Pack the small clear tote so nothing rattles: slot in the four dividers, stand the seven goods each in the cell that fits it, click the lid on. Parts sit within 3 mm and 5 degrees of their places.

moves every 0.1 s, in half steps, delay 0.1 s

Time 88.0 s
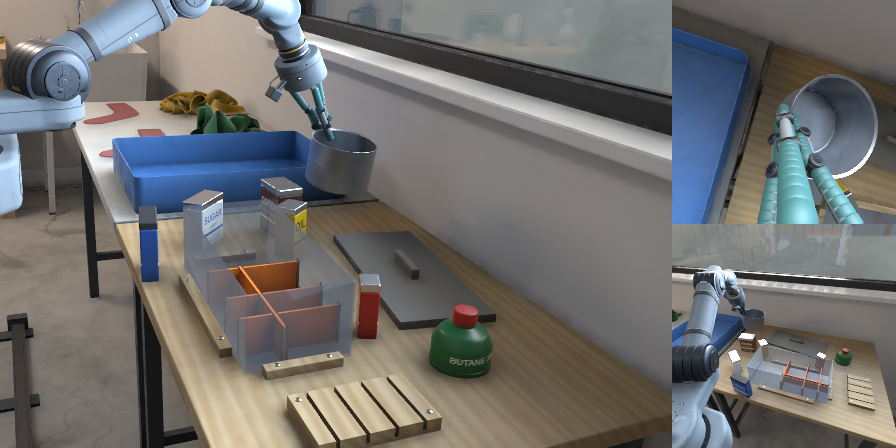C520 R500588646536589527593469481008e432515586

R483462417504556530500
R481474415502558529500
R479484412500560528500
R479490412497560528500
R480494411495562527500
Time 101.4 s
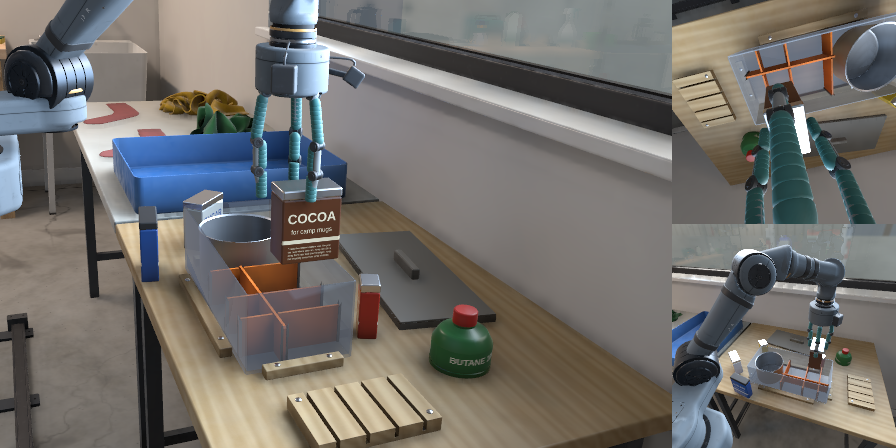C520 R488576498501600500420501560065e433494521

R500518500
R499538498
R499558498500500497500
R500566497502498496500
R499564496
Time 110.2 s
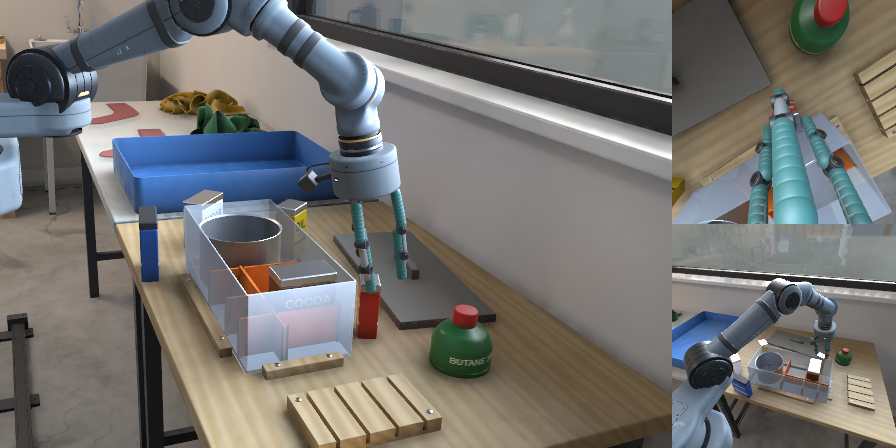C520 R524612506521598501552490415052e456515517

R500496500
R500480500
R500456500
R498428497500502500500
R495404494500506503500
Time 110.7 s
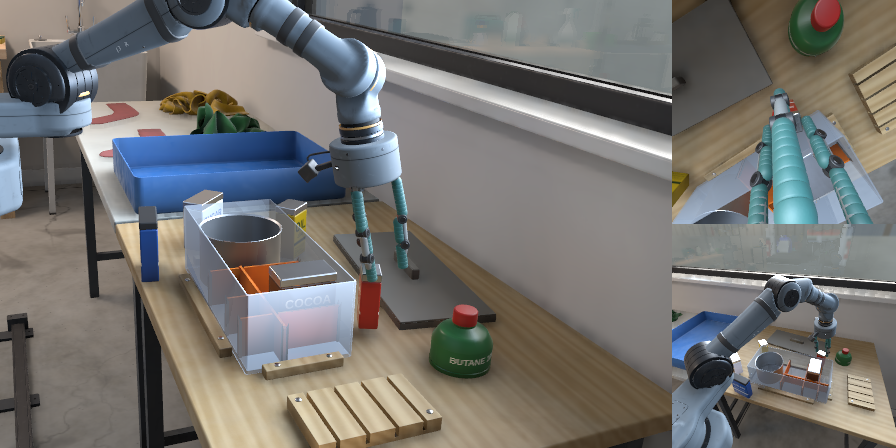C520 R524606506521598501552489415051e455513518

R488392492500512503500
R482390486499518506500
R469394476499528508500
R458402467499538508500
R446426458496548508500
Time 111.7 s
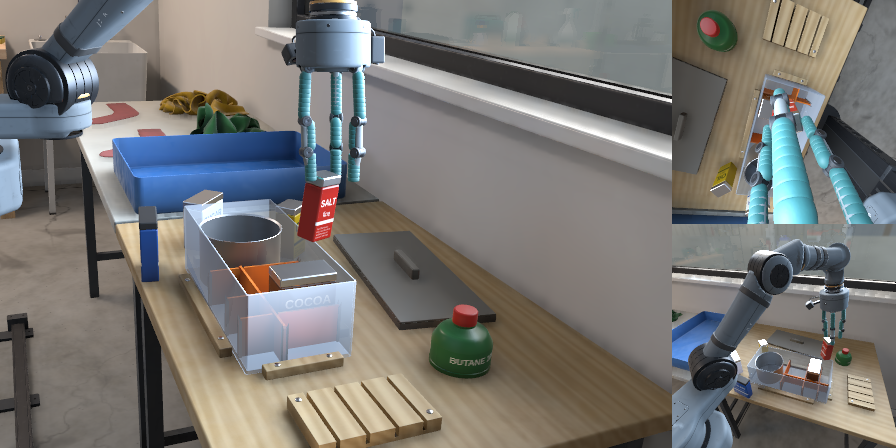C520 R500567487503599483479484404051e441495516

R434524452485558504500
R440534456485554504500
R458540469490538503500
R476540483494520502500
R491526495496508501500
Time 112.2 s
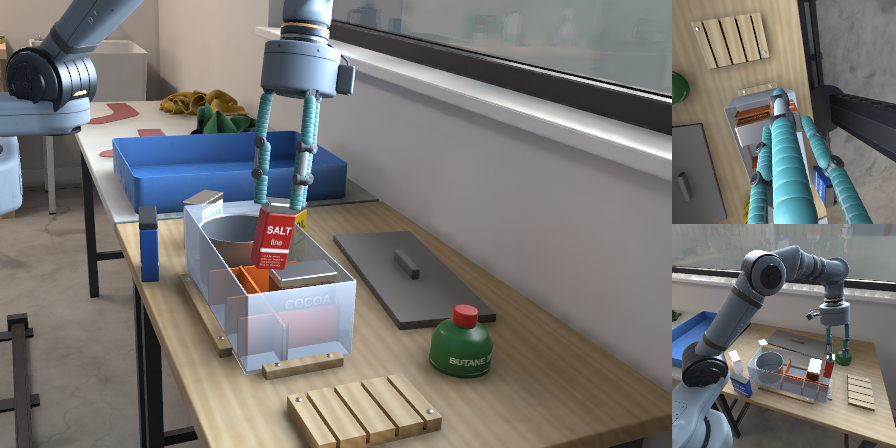C520 R487576478492596474443474422051e438496517

hold
hold
hold
R500520500
R500542500
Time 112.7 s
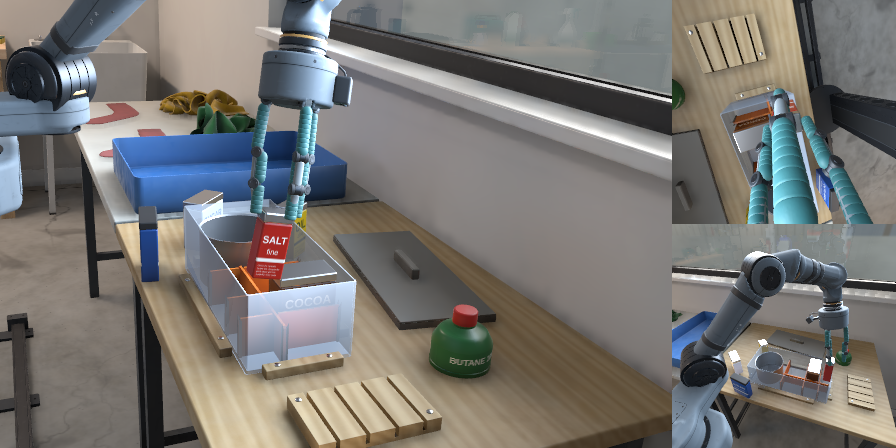C520 R487578477492596473442474423051e438496518

R500560500501500502500
R500568500
R499566498
R497560500
R496554501
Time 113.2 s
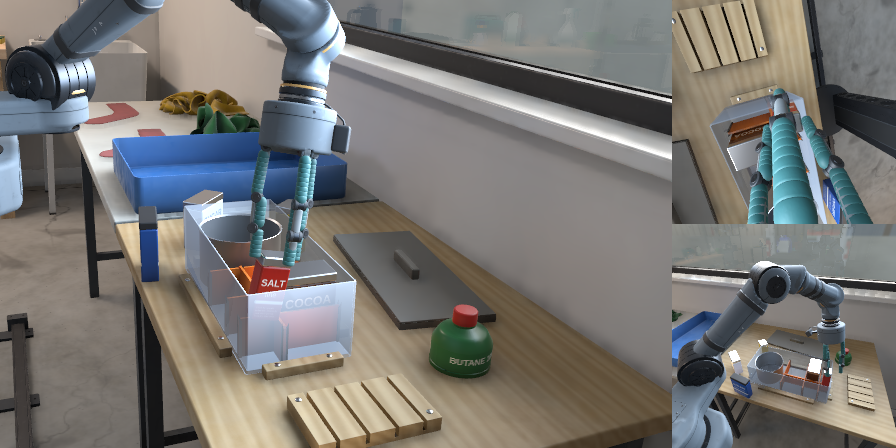C520 R487596477491596474443473423051e442503517

R496550498
R496546498
R497542500
R497534500
R497526500
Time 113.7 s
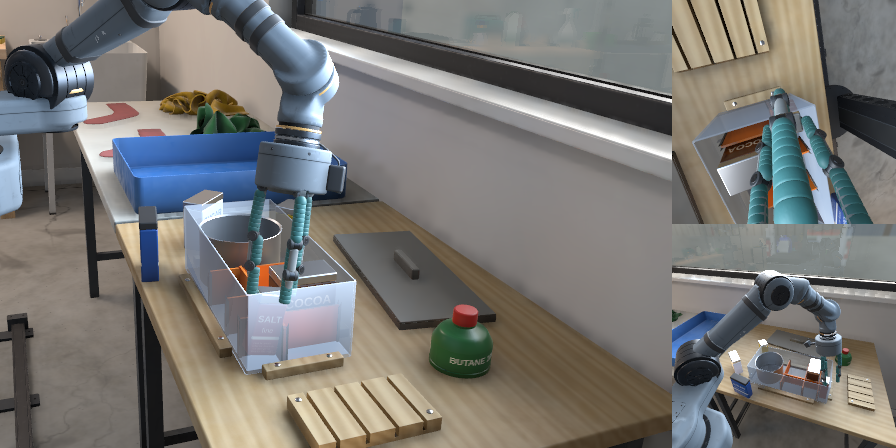C520 R486609477491596474443474423051e445508516

R497512500
hold
hold
R500500500500500500510
R500500500500500500505
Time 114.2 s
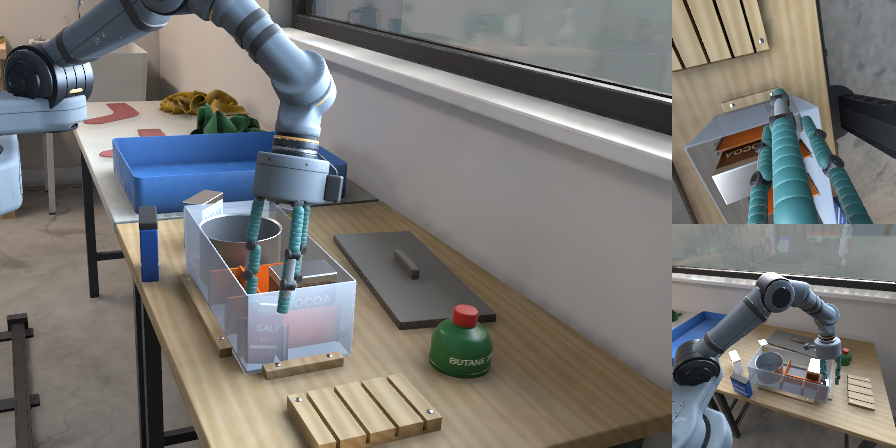C520 R485611477491596474443474423052e445509516

hold
hold
R501496502
R501488502
R502480503
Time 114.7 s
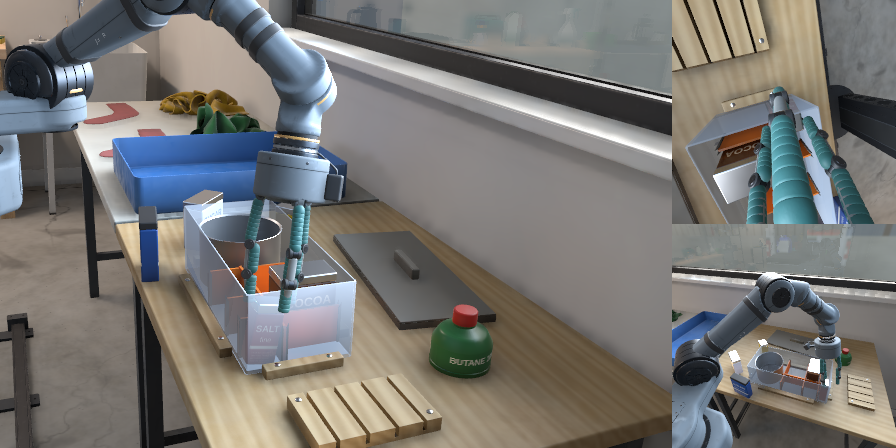C520 R486610477491596474442474423057e445508516

R502478503
R501484502
hold
hold
R500500500
hold
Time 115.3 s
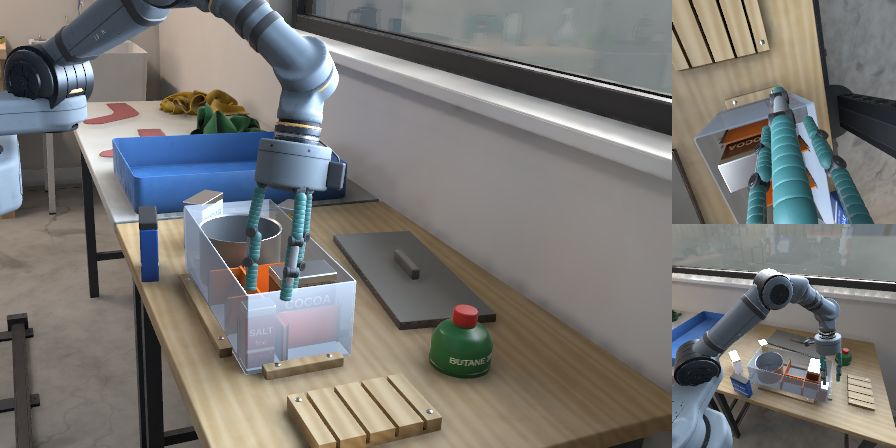C520 R486606477491596474443474423057e444507516

R499502498506500498500
R499506496518502494500
R499508493528502490500
R500510490534502488500e488500443
R502512493531502491500e490506449
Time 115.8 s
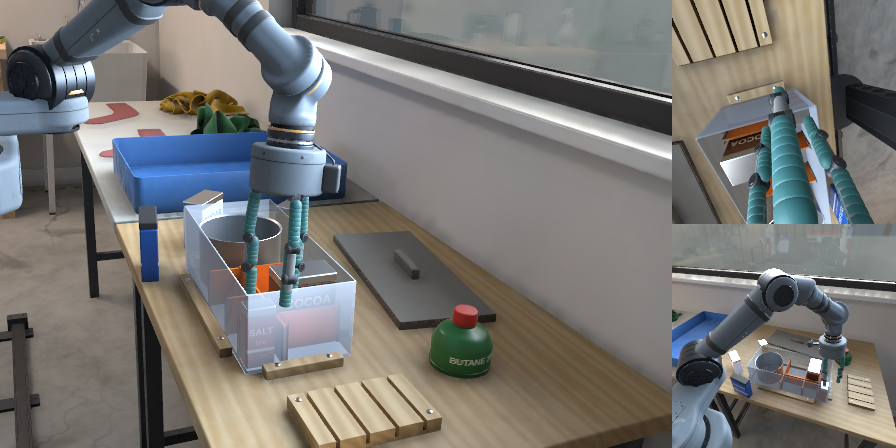C520 R486608476497600491441491420057e442506508

R502514496518502494500
R501514502508500497500
R500512503
R500508500
R503506500
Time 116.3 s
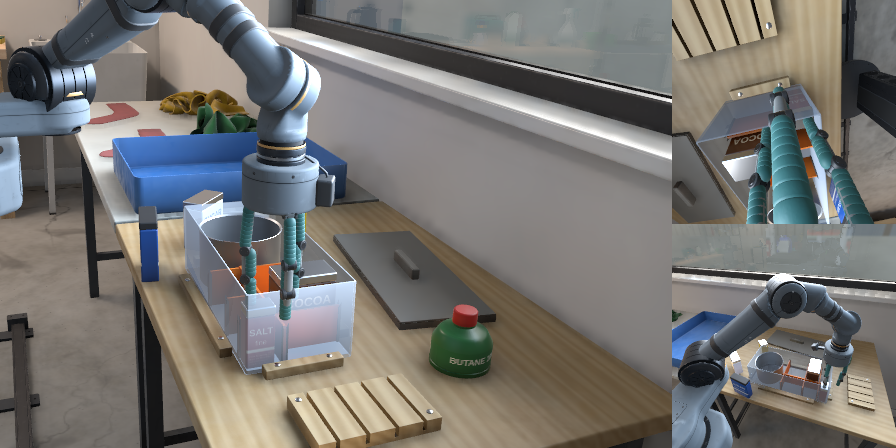C520 R486610476500600500440500420057e442508503

R507506502
hold
R508504504
hold
R504502502
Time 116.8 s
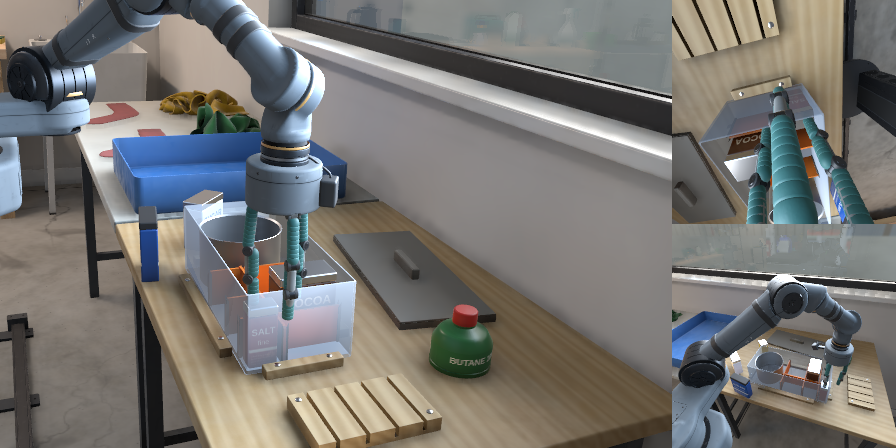C520 R487611476499600500440500420057e443508503

R503498500
R501490502
R500480500
R499468498
R499460498
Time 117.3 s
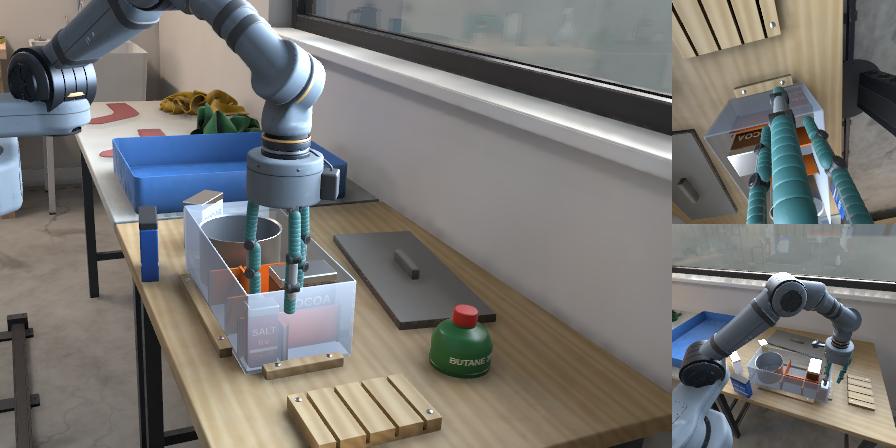C520 R487606476500600500440500420057e442506504

R500466500
R500484500
hold
hold
hold
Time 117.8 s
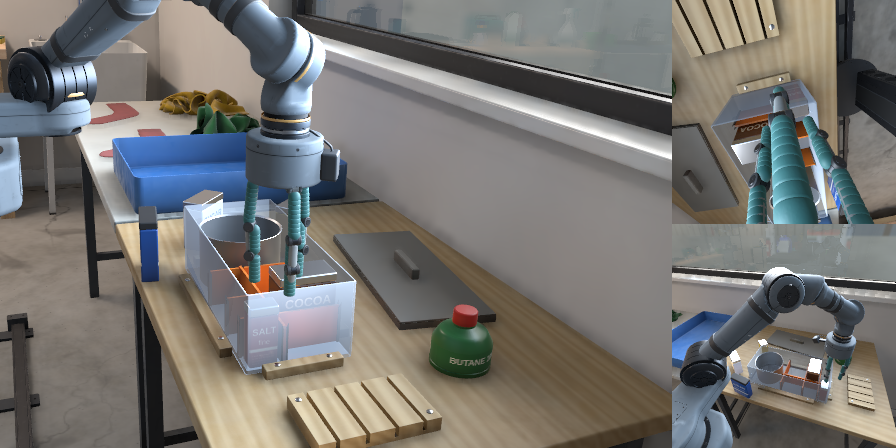C520 R487602476500600500440500420057e441504504

hold
R493498523500496500540
R484496548500490500540
R474492577500484500540
R466490596500480500540
R462490607498478501540
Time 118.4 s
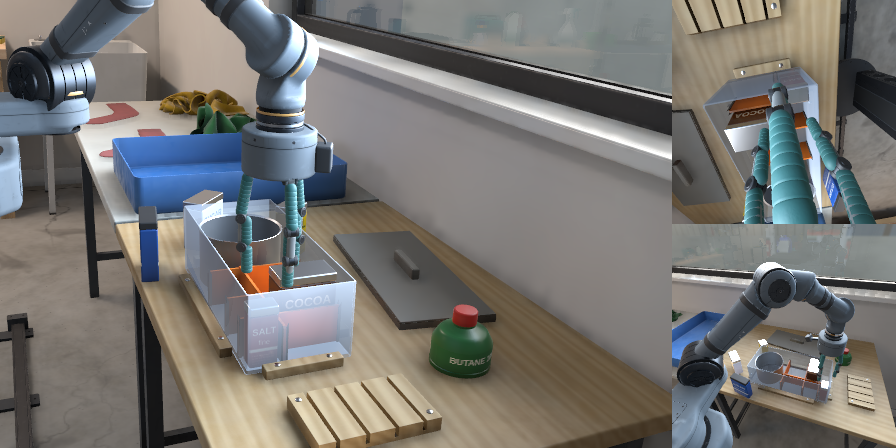C520 R483601489501600500448500415076e435498515

R460490613500476503540
R459488616501476502539
R460488613501476502500
R458490612501476502500
R460490613501476502500
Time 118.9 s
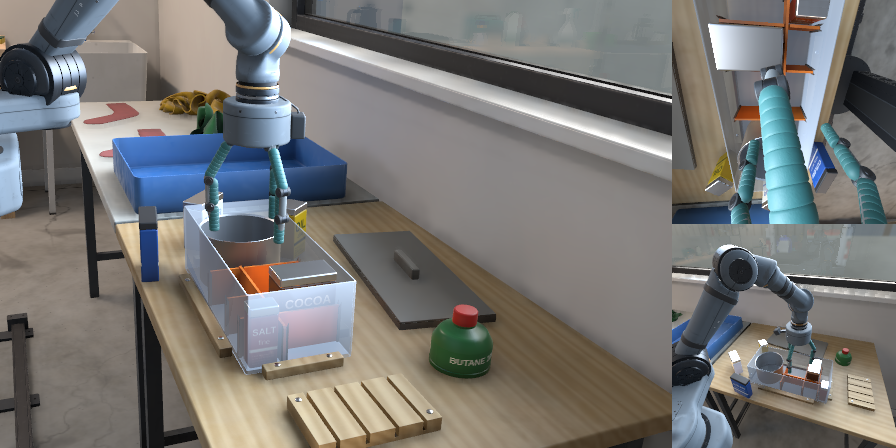C520 R472598520501600500468500405120e424490535

R461490615501476502500
R460490613501476502500
R460490613501476502500
R461490615501476502500e460498562
R461494615501476502500
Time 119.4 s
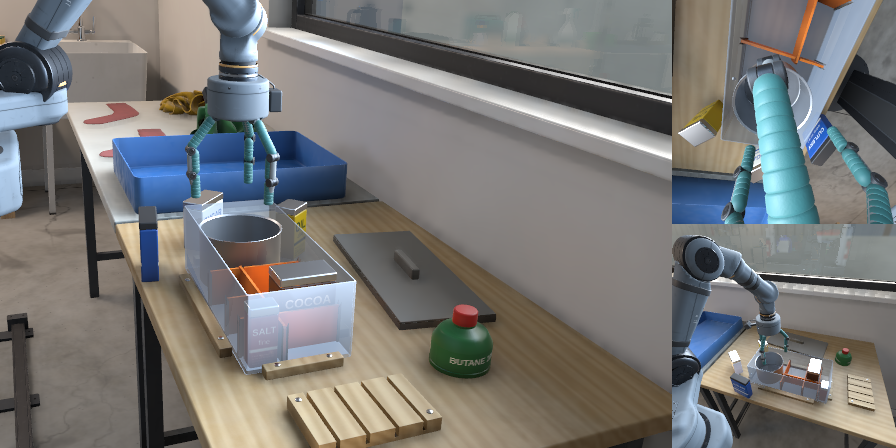C520 R462595551500600500491500400128e412487552

R458498615500476500500
R461506612500476500500
R463516611501476502500
R465534601501480502500
R472550584502482499500
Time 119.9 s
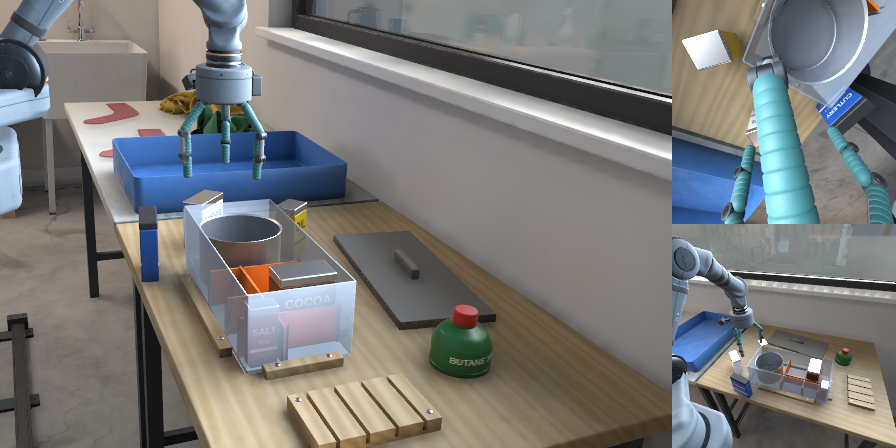C520 R451597582500600499513499401128e406490568

R481554553502488499500
R490548523
R499528506
hold
R502500499
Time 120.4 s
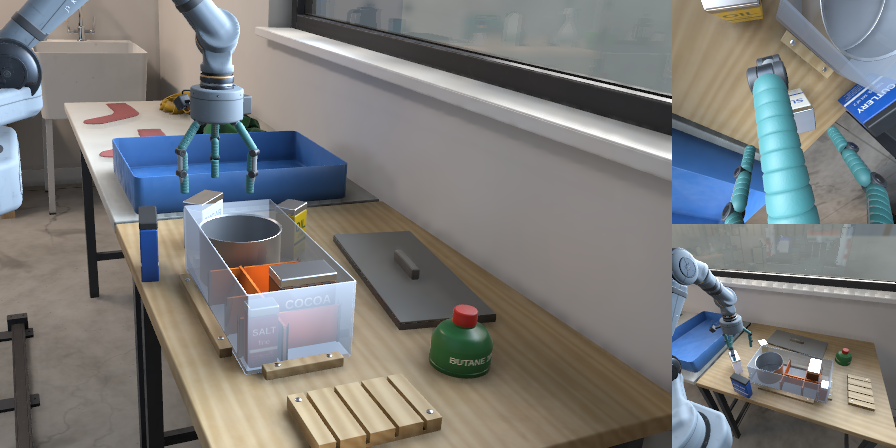C520 R448608592500600499520499402128e408494574

hold
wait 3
R502500499
hold
hold
hold
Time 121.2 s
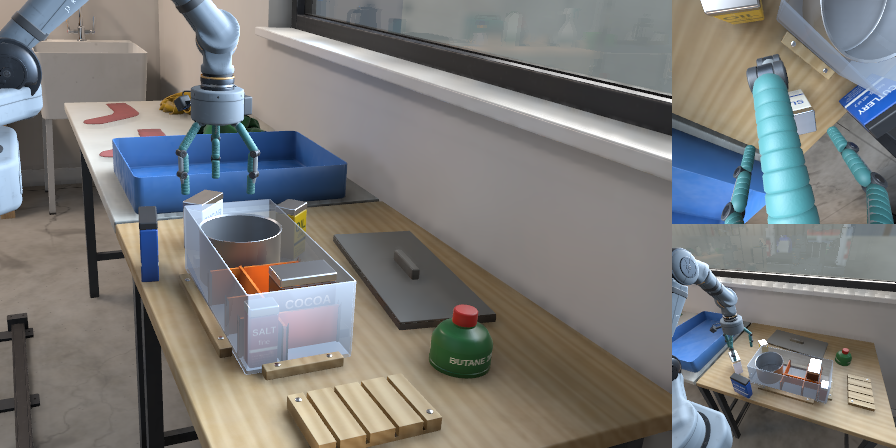C520 R448608592500600500520500402128e408494574

R500514500
R500528500
R500534500500498500500
R500530500
R498518501
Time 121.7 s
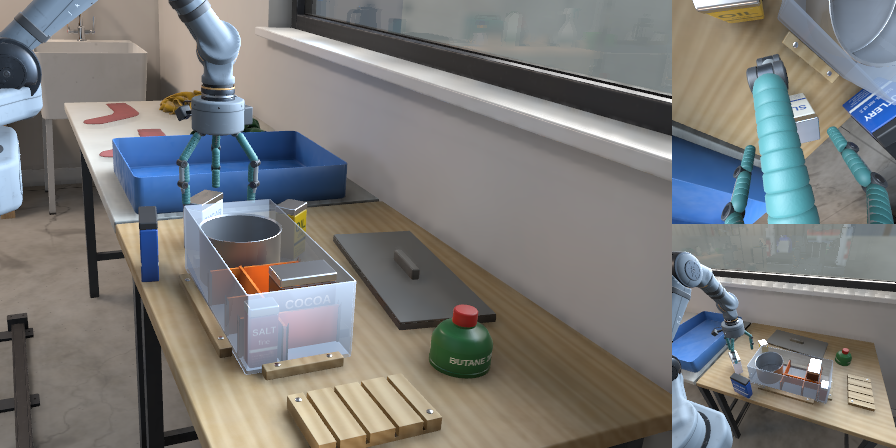C520 R448615592500600500521500402128e411498575

hold
hold
R499500498
R500500500500500500470
R500500500
hold
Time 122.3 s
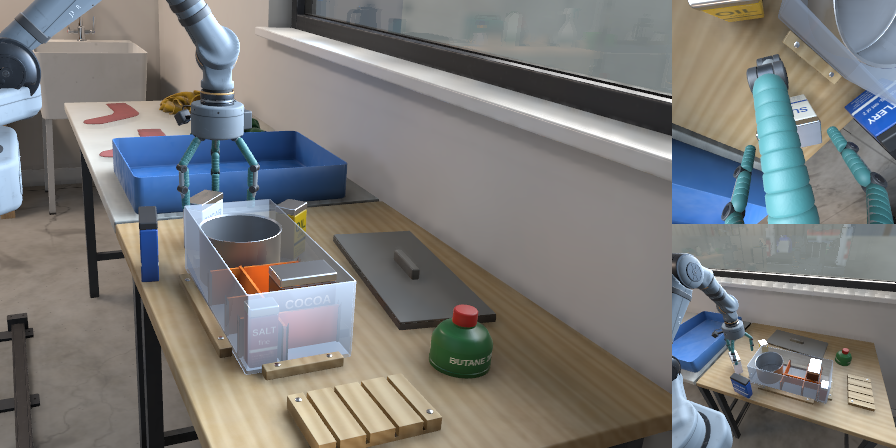C520 R448615592500600500521500402123e411498576

hold
hold
hold
hold
hold
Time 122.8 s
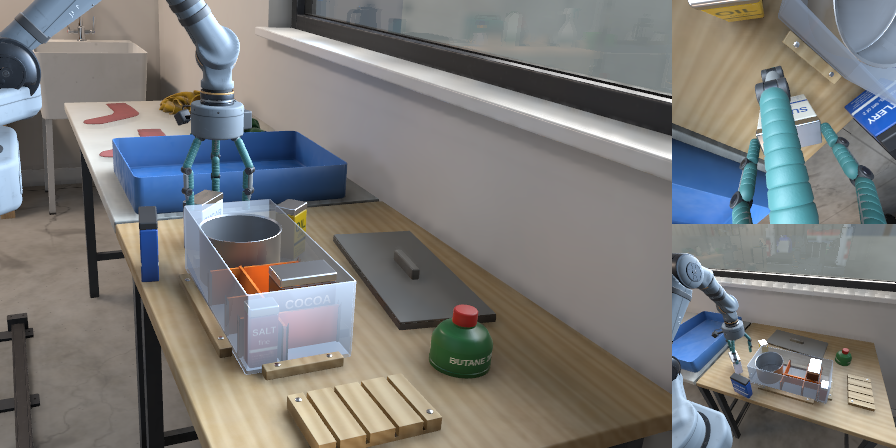C520 R448615592500600500521500402108e411498576

R500498500
R500476500
R502448499
R504416492501498502500
R506394482501496502500
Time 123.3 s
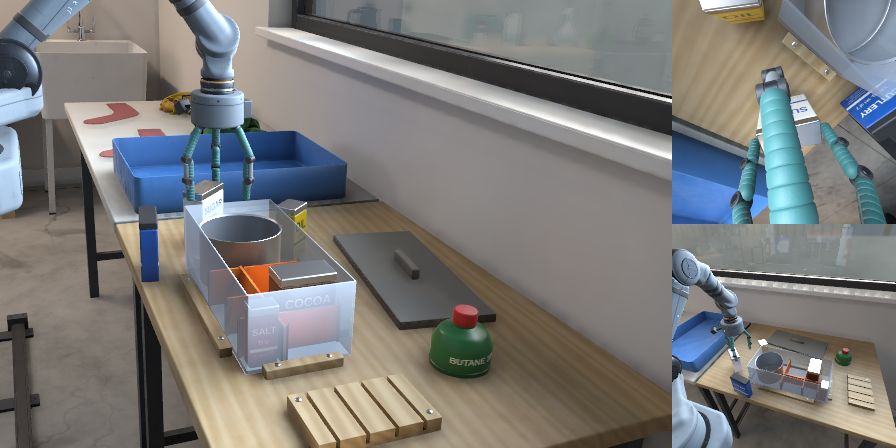C520 R448605591500600500521500402107e407492573

R512384467500492500500
R519388447498486501500
R524408425500480503500
R535428406501476502500
R538454391500472500500
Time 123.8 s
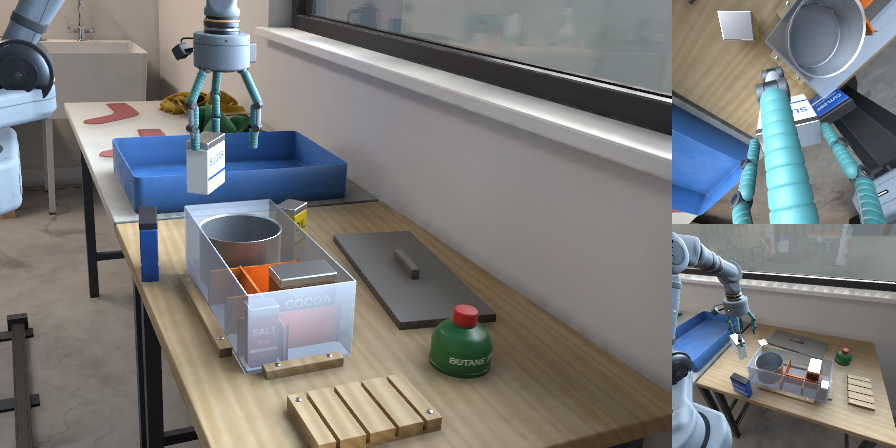C520 R453580578500600500534500406107e401483562

R541476381498468501500e520496451
R541496378498468501500
R542508380500468500500
R542514380500468500500
R540516379498468501500
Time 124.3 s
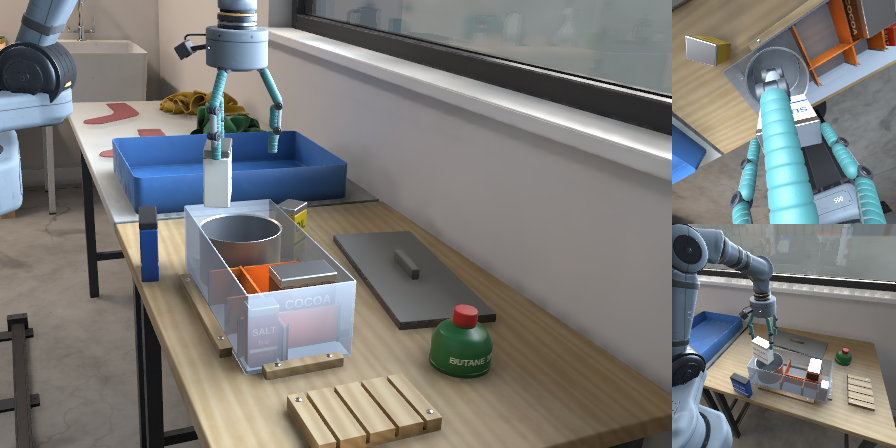C520 R464577546500600501560500420107e407482548

R538516383500470500500
R535514393500472500500
R529510414499476498500
R521506440499484498500
R509502470497492500500
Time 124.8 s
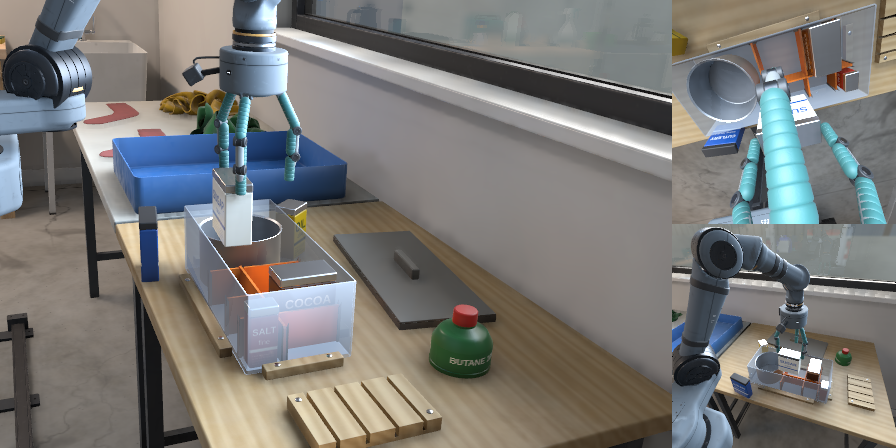C520 R473581518500600501579501438107e419484532

hold
R500498500
hold
R500502500
R498518501
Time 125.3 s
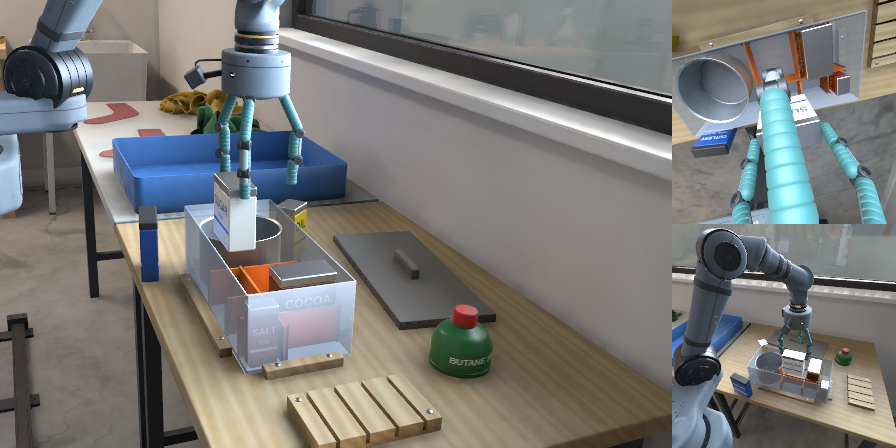C520 R474581515500600500580500440107e421485530

R498538501
R498558501500500500500
R500568503
R498566501
R498556501
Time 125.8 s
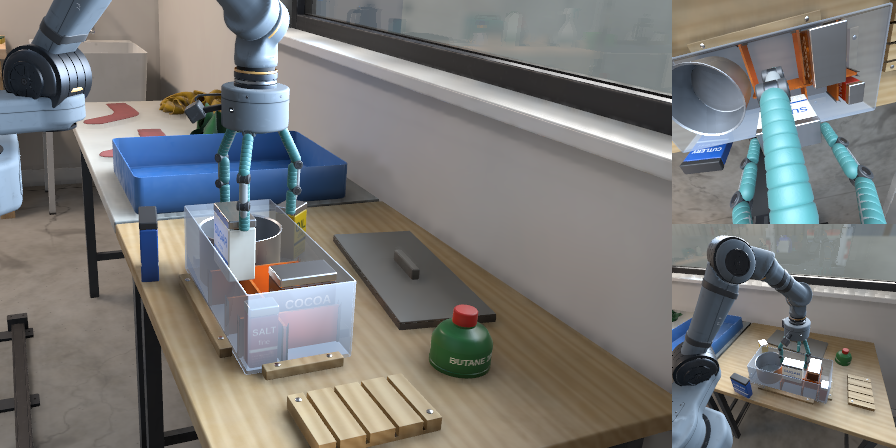C520 R474595515500600500580500440107e425488529

R498552501
R499550498
R500546500
R500542500e516526500
R500532500
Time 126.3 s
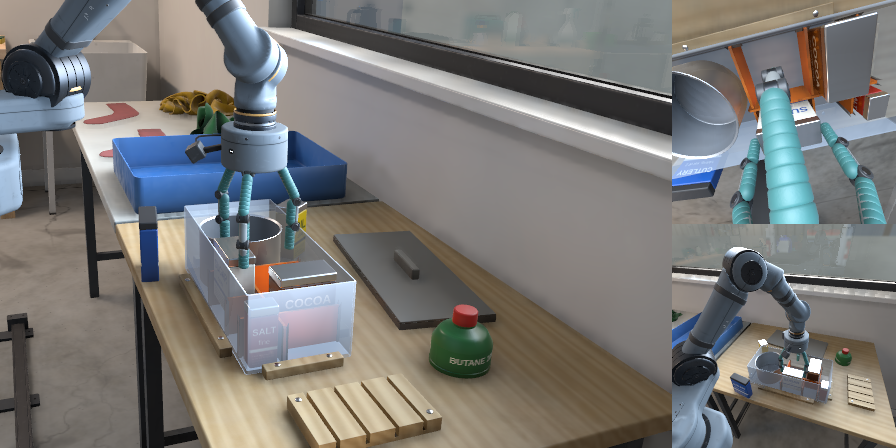C520 R474611515500600500580500440107e433495528

R498522501
R498510501
R497504500
hold
hold
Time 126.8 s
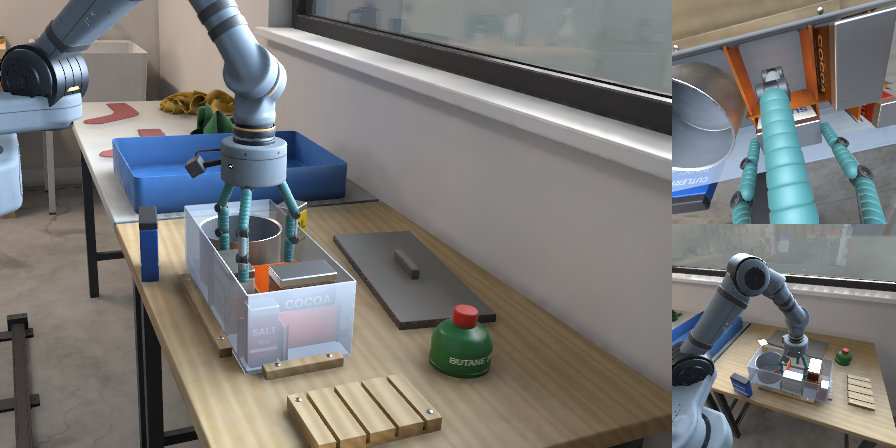C520 R473614515501600500580499440107e434497528

hold
hold
R500500500500500500513
hold
hold
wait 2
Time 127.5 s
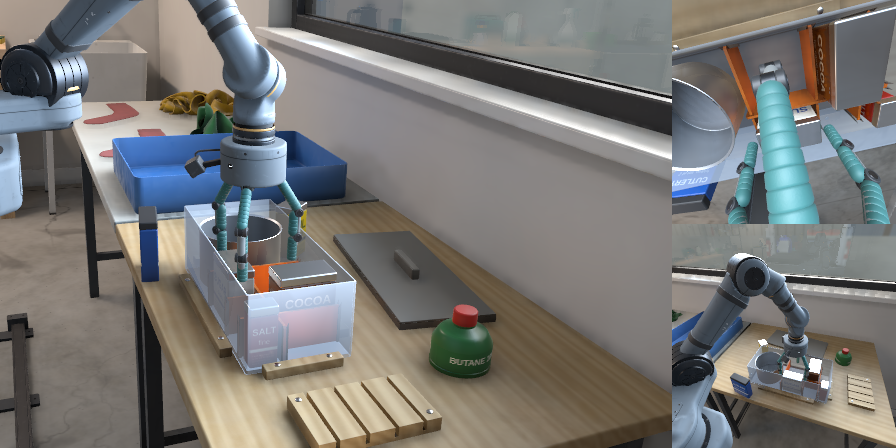C520 R473614515501600500580499440120e434497528

hold
R500490500
R500472500
R500460500
R500456500
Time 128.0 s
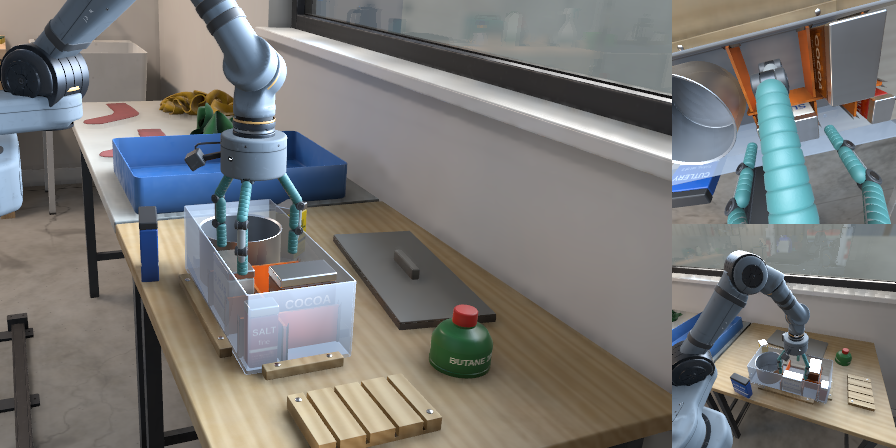C520 R474609515501600500580499440120e432494528

R500466500
hold
hold
hold
R500500500
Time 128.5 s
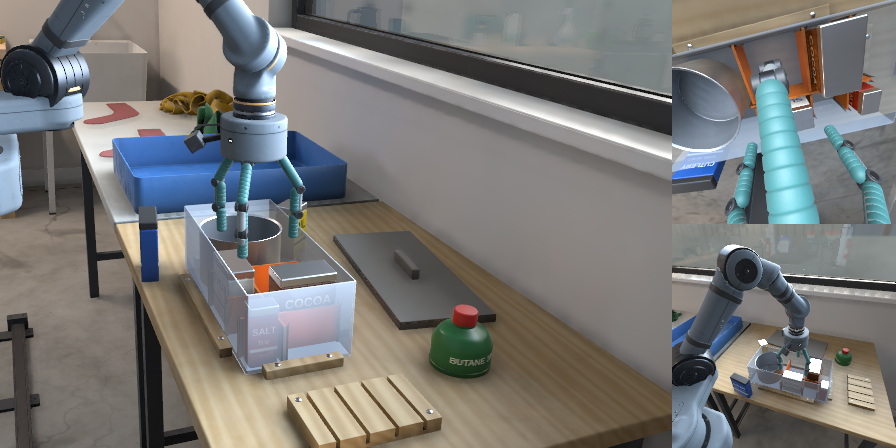C520 R473605515501600500580499440120e430492529

hold
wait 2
R491498507500514503508
R480496513498530504500
R472494520497546505500
R465494523495558509500
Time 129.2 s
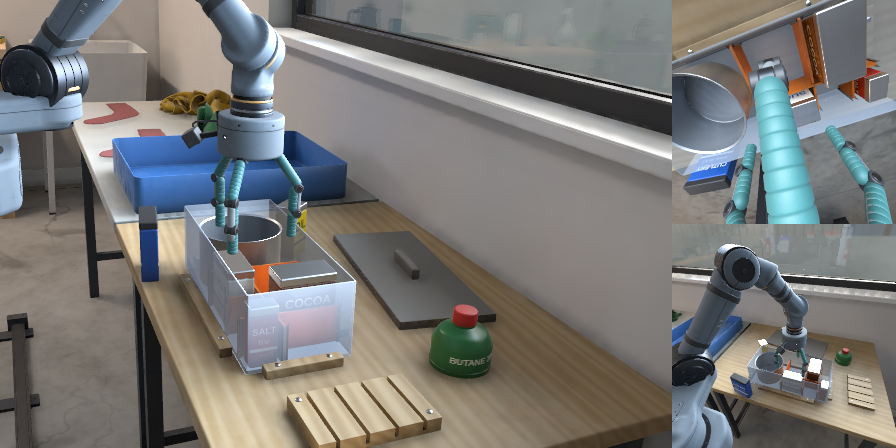C520 R471604517499600499570500428127e429492530

R461494525493564511500
R460492527492566509500
R460492527492568509500
R460492527490568510500
R461494528489566509500
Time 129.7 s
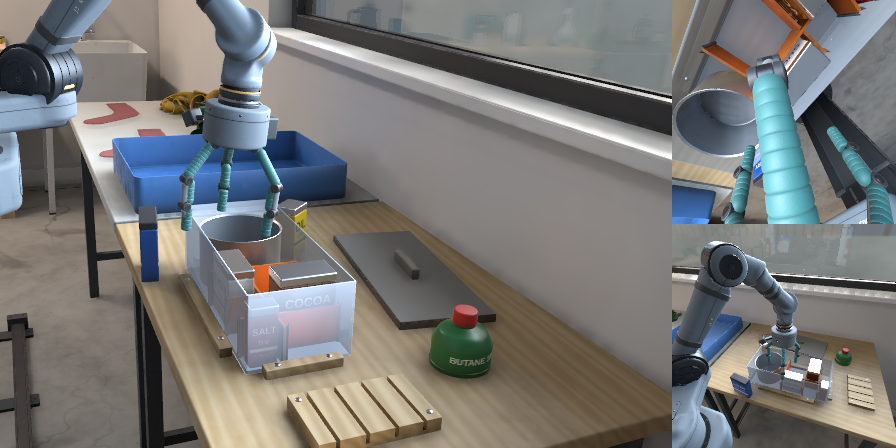C520 R459602525488599497509498400128e424491537

R461494528486566508500
R460492527486566508500
R460492527485564507500
R460492527482564506500
R460492527481566508500
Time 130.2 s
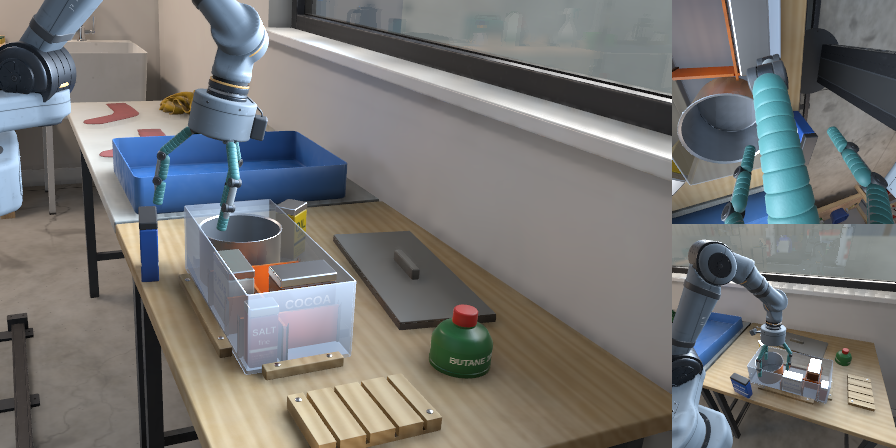C520 R448600533478597494449483415128e419490543

R461492528482564506500
R461492528479564506500
R461492525478562505500
R460494527477562506500
R460492527477564506500
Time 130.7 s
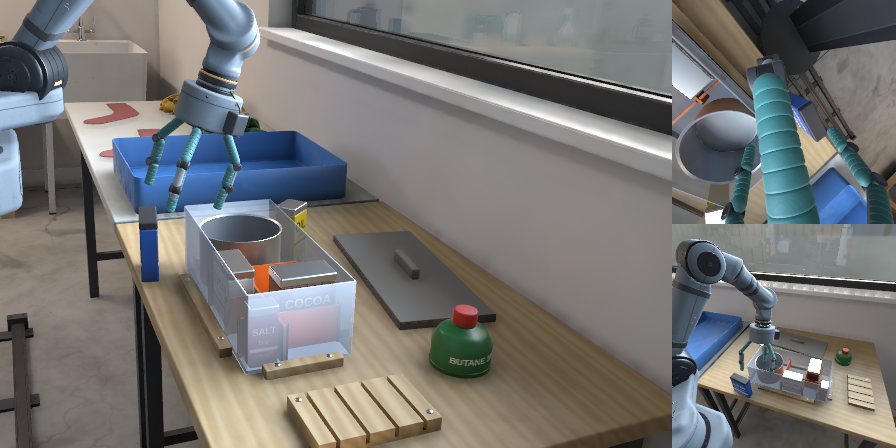C520 R437598540469595491412468465128e416490549

R463492527475562504500
R461494525472562504500
R460494527471562505500
R461494528472560504500
R461498528471560502500
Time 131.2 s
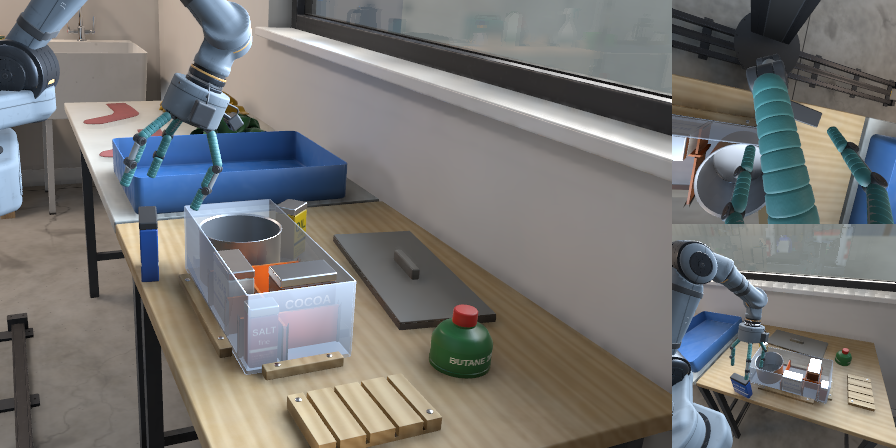C520 R428596547460591489410463522128e413490553

R460502527470558504500e489512521
R463506524470554504500
R472514520476542501500
R482520512483528501500
R492514506
